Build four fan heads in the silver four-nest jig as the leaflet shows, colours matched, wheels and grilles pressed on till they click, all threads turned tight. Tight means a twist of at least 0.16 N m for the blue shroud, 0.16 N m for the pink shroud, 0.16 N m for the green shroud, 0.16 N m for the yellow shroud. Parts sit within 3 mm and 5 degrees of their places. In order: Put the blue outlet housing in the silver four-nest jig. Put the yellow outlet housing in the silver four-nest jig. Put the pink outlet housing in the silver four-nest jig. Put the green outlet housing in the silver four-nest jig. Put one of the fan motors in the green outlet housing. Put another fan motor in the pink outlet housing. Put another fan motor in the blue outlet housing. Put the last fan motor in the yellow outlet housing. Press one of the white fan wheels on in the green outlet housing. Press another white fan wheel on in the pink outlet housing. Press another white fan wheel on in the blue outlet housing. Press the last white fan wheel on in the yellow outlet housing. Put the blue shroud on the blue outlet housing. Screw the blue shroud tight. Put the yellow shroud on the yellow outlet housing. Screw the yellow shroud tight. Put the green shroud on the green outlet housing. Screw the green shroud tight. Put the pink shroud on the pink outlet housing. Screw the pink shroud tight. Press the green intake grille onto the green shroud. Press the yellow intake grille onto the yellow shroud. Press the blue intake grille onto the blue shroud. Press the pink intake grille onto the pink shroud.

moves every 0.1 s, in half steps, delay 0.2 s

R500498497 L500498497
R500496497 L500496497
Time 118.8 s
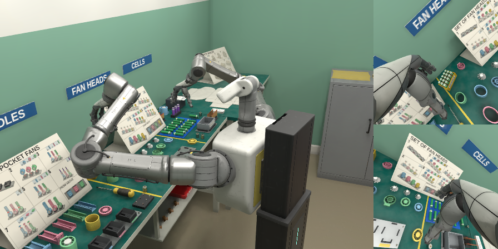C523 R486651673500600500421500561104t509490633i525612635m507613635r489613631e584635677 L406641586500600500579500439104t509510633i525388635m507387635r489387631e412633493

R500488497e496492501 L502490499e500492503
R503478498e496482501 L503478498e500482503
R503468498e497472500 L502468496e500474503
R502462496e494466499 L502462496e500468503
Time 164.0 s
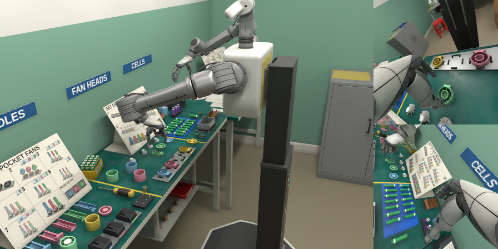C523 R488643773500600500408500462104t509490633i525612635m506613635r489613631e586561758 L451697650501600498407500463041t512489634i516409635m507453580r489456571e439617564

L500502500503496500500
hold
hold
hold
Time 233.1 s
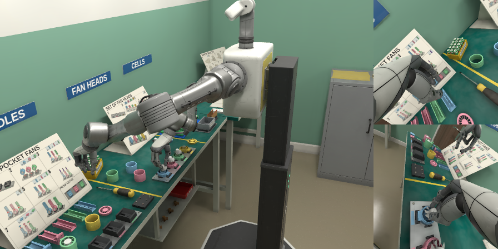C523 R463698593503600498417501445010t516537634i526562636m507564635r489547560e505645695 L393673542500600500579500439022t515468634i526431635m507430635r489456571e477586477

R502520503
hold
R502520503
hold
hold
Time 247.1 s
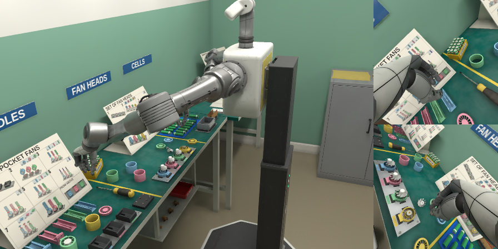C523 R486677664500600500402500480000t518546634i526556635m507555635r489545565e539608752 L393673542500600500579500439022t515468634i526431635m507430635r489456571e477586477

R476538496488488517500t496475500i500519500m500520500r500499505
R471546495486486521500i499517499m500516499
R469548496484484525500m500508500
R468550494484484525500r500500501e546556495
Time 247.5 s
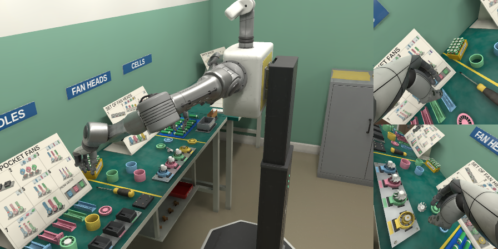C523 R481683663491599494404489473035t514524635i526574636m507576635r489544570e543614752 L393673542500600500579500439022t515468634i526431635m507430635r489456571e477586477

R471550495483484523500i500502500e545562486
R474546495483486521500
R482540499487490515500
R490528500490494510500
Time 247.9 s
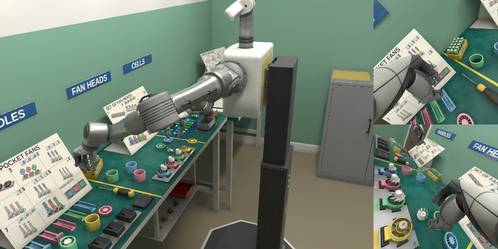C523 R473694661476595480412470464046t513519634i525582635m507582635r489544571e552626750 L393673542500600500579500439022t515468634i526431635m507430635r489456571e477586477

R497512500
R502502499
hold
hold
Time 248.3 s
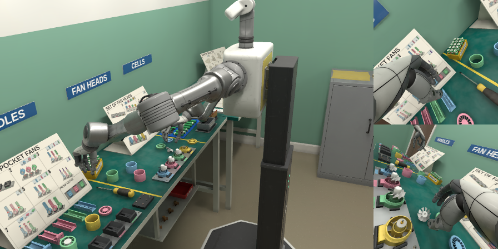C523 R470699660471592474415463463047t513519634i525582635m507582635r489544571e559636747 L393673542500600500579500439022t515468634i526431635m507430635r489456571e477586477

R501510494
R500524487
R498530484
R495532484
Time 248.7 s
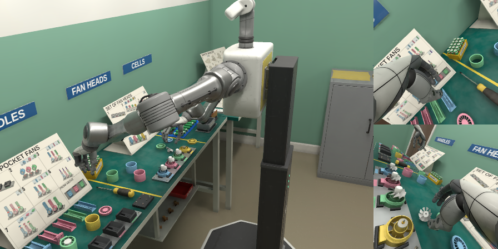C523 R470701659471592474415463463047t513519634i525582635m507582635r489544571e559637746 L393673542500600500579500439022t515468634i526431635m507430635r489456571e477586477

R496532488
R495526491
R498514497
R500506500
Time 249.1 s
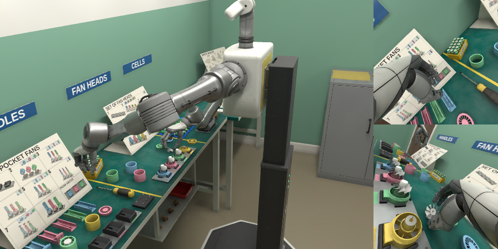C523 R469708656471592474415463463047t513519634i525582635m507582635r489544571e559644741 L393673542500600500579500439022t515468634i526431635m507430635r489456571e477586477

hold
hold
Rt500501500i500499500m500498500
Rt501504500i500495500m500495500
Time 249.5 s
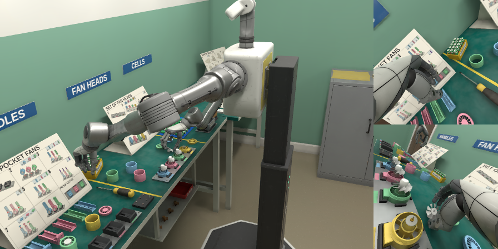C523 R468708656471592474415463463046t514520634i525582635m507582635r489544571e558645741 L393673542500600500579500439022t515468634i526431635m507430635r489456571e477586477

Rm500495500
Ri500495500m500495500
Rt501504500i500495500m500495500
Ri500495500m500495500
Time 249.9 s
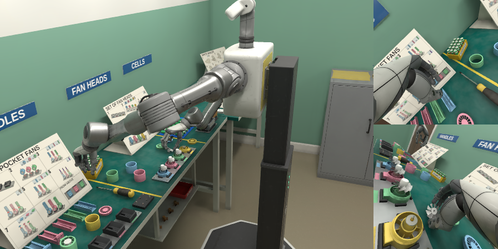C523 R468709656472592474415463463038t514522634i525577635m507576635r489544571e558644741 L393673542500600500579500439022t515468634i526431635m507430635r489456571e477586477

Rt500500501i500495500m500494500
Rt500503500i500499500m500499499
Rt500508499i500498499m500498498r500500497
Rt501509498m500498498
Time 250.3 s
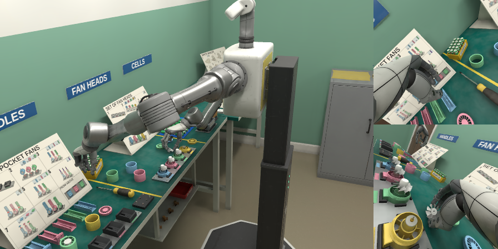C523 R468708655471592474415463463035t514522634i526573636m507573636r489544571e558645740 L393673542500600500579500439022t515468634i526431635m507430635r489456571e477586477

R501500502t501510498i499496499m500495499r500500497
R501484502t501509498i499495499r500500497e490486507
R504466502t500508499r500500497e485472517
R505454504t500505499m500497499r500500497
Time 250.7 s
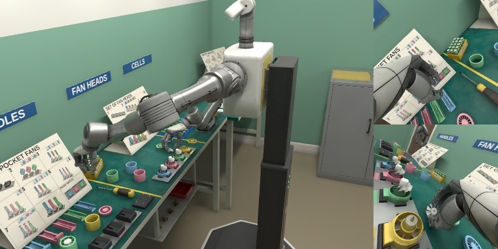C523 R468707655471592474415463463027t515528633i525571635m507571635r489544568e558643741 L393673542500600500580500439022t515468634i526431635m507430635r489456571e477586477

R506448505500500500500t499503500i500498500m500498500r500501497
R506452505t499496502i501502501m500501501r500500506
R505460504t500498502i501499501m500498501
R504478502t500501501i501498501m500497501
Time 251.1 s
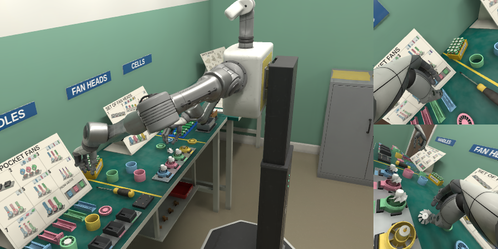C523 R469698656471592474415463463019t516533633i525568634m507568634r489544564e556638745 L393673542500600500579500439022t515468634i526431635m507430635r489456571e477586477

Rt501505500i500496500m500496500
Rt501505500i500495500m500495500
Rt501504500i500495500m500495500
Rt501504500i500495500m500495500
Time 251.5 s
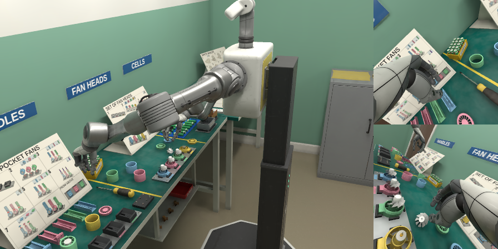C523 R469695656471592474415463463016t516533634i526566635m507565635r489544571e555634747 L393673542500600500579500439022t515468634i526431635m507430635r489456571e477586477

Rt501504500i500494500m500495500
Rt501504500i500494500m500495500
Rt501504500i500494500m500496500
R504498499503498500500t500499500i500505500m500506500
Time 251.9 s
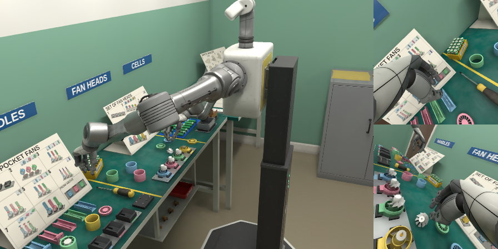C523 R469695656471592474415463463003t517539634i526558636m507557635r489544571e555634747 L393673542500600500579500439022t515468634i526431635m507430635r489456571e477586477

R505500494514492502500t499494500i500512500m500511500
R507502490529482505500t498490500i500513500m500514500
R512504483544474511500t498489500i500512500m500512500
R516508478555468516500t498489500i500510500m500511500
